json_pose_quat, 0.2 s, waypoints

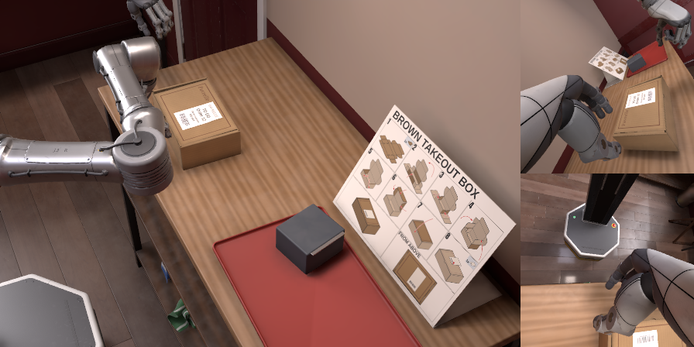R 520 -106 172, 43 -25 -87, -75 43 -50, 31, tips 13 18 134, 16 83 135, 7 47 80, -11 44 71. L 630 261 223, 17 -30 -94, -47 82 -34, 49, tips 13 -18 134, 25 -84 135, 7 -83 135, -12 -84 131. Base. Camera 267 -1413 1333, 27 66 -70, 92 -38 -1
{"right": {"position": [0.520, -0.106, 0.172], "rotation": [0.128, -0.482, 0.837, -0.226], "gripper": 0.031, "thumb": [0.013, 0.018, 0.134], "index": [0.016, 0.083, 0.135], "middle": [0.007, 0.047, 0.080], "ring": [-0.011, 0.044, 0.071]}, "left": {"position": [0.630, 0.261, 0.223], "rotation": [0.043, -0.253, 0.952, -0.167], "gripper": 0.049, "thumb": [0.013, -0.018, 0.134], "index": [0.025, -0.084, 0.135], "middle": [0.007, -0.083, 0.135], "ring": [-0.012, -0.084, 0.131]}, "base": [0.000, 0.000, 0.000]}

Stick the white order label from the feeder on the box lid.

{"right": {"position": [0.519, -0.106, 0.173], "rotation": [0.129, -0.482, 0.837, -0.225], "thumb": [0.013, 0.017, 0.134]}, "left": {"middle": [0.007, -0.084, 0.135], "ring": [-0.012, -0.084, 0.132]}}
